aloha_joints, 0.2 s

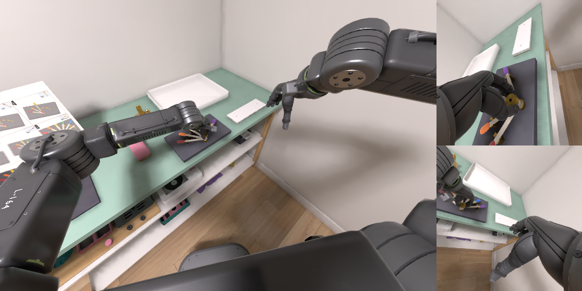R joints 144 70 -120 135 83 -76 64, 421 -239 1074, 0 0 -100, 100 0 0, 81, tips 13 -10 103, 18 89 104, 3 90 105, -11 90 102, -24 88 86. L joints 80 18 -90 90 49 -65 58, 569 -39 878, 0 0 -100, -93 38 0, 18, tips 13 -23 104, 21 -53 105, 8 -53 105, -8 -34 49, -18 -34 44. Torso joints 668. Base. Camera 129 -16 1334, 62 -12 -77, -18 -98 0
[1.395, 0.316, -1.568, 1.575, 0.864, -1.132, 1.009, 0.22, 0.013, -0.023, 0.104, 0.021, -0.053, 0.105, 0.008, -0.053, 0.105, -0.008, -0.034, 0.049, -0.018, -0.034, 0.044, 2.509, 1.230, -2.103, 2.359, 1.456, -1.322, 1.118, 1.00, 0.013, -0.010, 0.103, 0.018, 0.089, 0.104, 0.003, 0.090, 0.105, -0.011, 0.090, 0.102, -0.024, 0.088, 0.086, 0.668, 0.000, 0.000, 0.000]

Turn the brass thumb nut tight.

[1.396, 0.337, -1.564, 1.561, 0.940, -1.047, 0.835, 0.04, 0.015, -0.047, 0.095, 0.018, -0.042, 0.101, 0.004, -0.040, 0.099, -0.008, -0.034, 0.048, -0.018, -0.035, 0.043, 2.510, 1.232, -2.103, 2.360, 1.456, -1.323, 1.117, 1.00, 0.013, -0.010, 0.103, 0.018, 0.089, 0.104, 0.003, 0.090, 0.105, -0.011, 0.090, 0.102, -0.024, 0.088, 0.086, 0.668, 0.000, 0.000, 0.000]
